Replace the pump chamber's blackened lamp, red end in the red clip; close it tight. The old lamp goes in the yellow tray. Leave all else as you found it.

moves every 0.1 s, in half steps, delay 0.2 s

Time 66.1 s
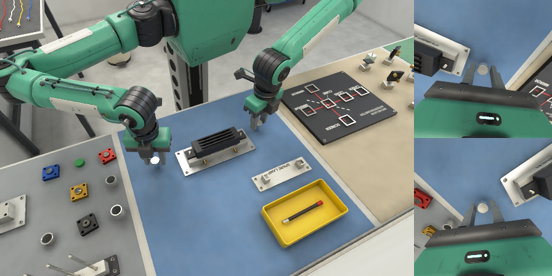C552 R462647342500600500600500499026e375598376 L539646375500600500578500562026e605561434

hold
hold
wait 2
R500478502500488500500 L500480504500488500500
R502456502500474500500 L500458502500472500500
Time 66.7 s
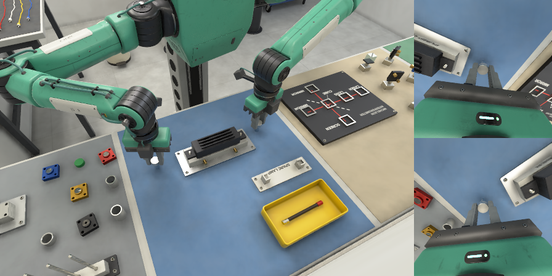C552 R462647342500600500600500499024e375598376 L539646375500600500578500562025e605561435

R504436504500456500500 L500440502500454500500
R508428506500440500500 L498436500500440500500
R520436509500432500500 L492444494500434498500
R537452510500432500500e533490470 L481454487500434498500e480480499
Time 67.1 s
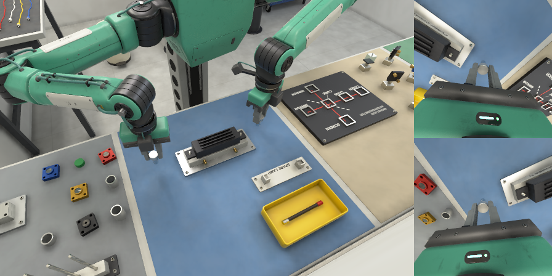C552 R463634342500600500594500534024e377597374 L539634375500600500550500586025e603554437

R555472513500432500500 L469468478500434500500e451472486
R569484517500432500500 L460480470500434500500
R573494520500432498500 L452488464498434498500
R573498520500436498500 L450496462498436500500
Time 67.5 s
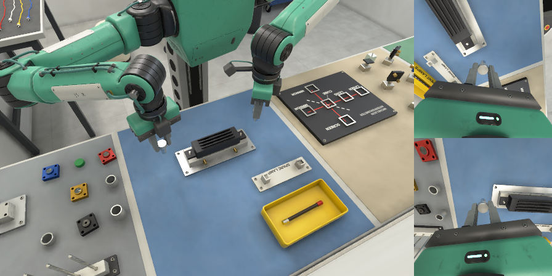C552 R473629344500600500571500571024e385596366 L533629370500600501511499599025e594547436

R561498517500450500500 L458498468498448500500
R543498512500466500500 L471498479498462500500
R520498507500482498500 L484498493500480500500
R506496506
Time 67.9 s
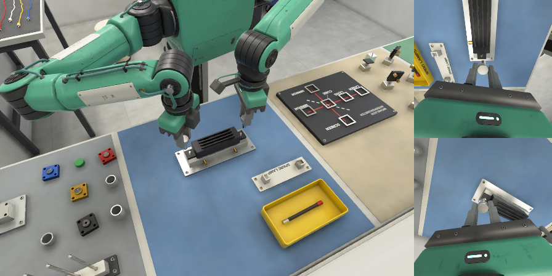C552 R485629347500600500540500592024e396597359 L524629363500600500473500596025e583546431

R500496504 L500498502
hold
R500500502 L502500502
R500512502 L502512500
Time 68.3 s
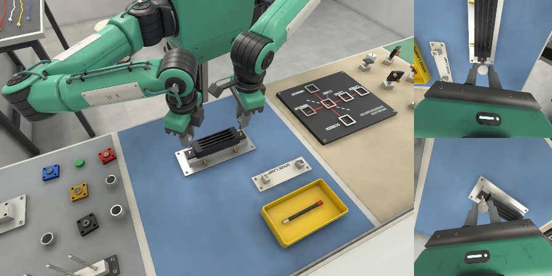C552 R486629347501600500537499593024e396597358 L523629363500600501470499595025e582546431

R500524502 L500522498
R500526502 L500524498
R500520500 L500518500498500500500
R500514502 L502514502
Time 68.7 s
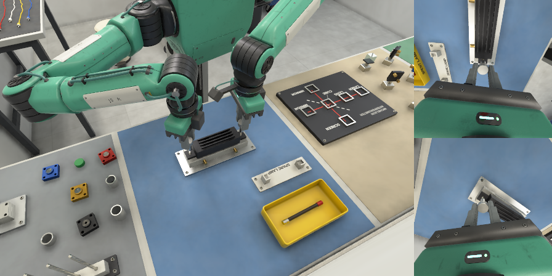C552 R486633347500600501538499593024e396598359 L523632362500600501470499595025e581548429

R500510504 L500510504
L500506504
R502502502
hold
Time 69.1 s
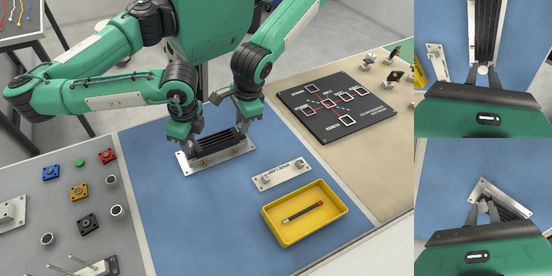C552 R486635347501600500538499593025e395599359 L523635363500600500470500595025e581549429

hold
R500498502500512500500 L502500500500514500500
R500498502500532500500 L500500500500532500500
R500500502500566502500 L500500500500564502500
R500500502500594502500e502494498 L500500500500594502500
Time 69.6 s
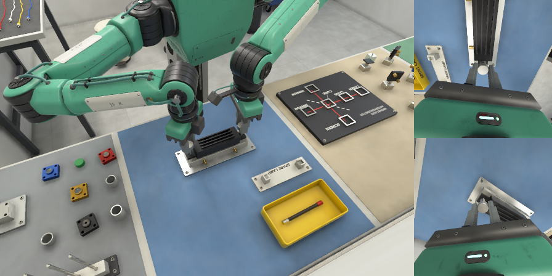C552 R486635347501600500552499586024e395599359 L523635363500600500485500599025e582550429

R500500502500608502500 L502500500500610502500
R500500502500612500500 L502500500500614502500
R500500502500614500500 L500500500500614500500
R500500500500612502500 L500500498500614500500
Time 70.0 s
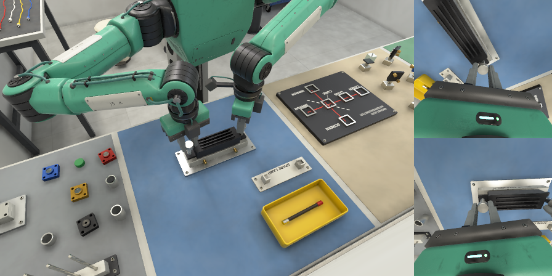C552 R486635347501600500594499535024e395598359 L524635363500600500550500587025e587557427

R500500500500612502500e502494498 L500500498500614502500
R498500500500614502500 L500500498500614502500
R498500500500614500500 L500500498498614502500
R498500500500614500500 L500500498498614502500
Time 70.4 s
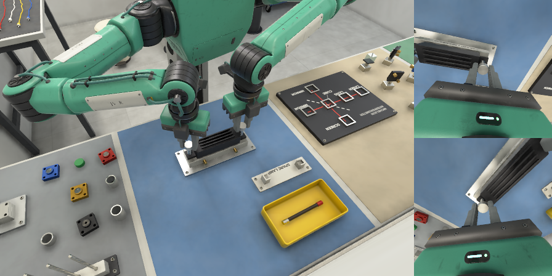C552 R486635347500600500585499447024e395598359 L524635363501600501599499514025e590563426

R498500502500612502500 L500500498500614502500
R498498502500612502500e502496498 L500500498500614502500
R498498502502612502500 L500500498498614502500
R498498502502612500500 L500498498498614502500
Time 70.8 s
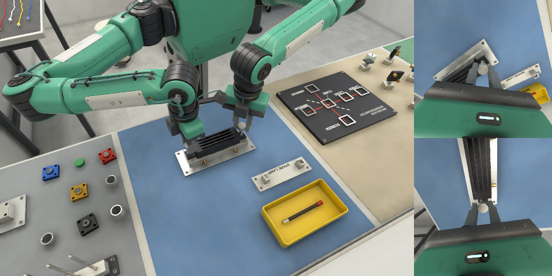C552 R487635347500600499530499405024e395598359 L524635363501600501584500446025e592569424

R498498502502612500500 L500498498500612502500
R498498502502612502500e500496498 L500498500500614502500
R498496502502612502500 L500498500500614502500
R498496502500612502500 L498496500500614502500
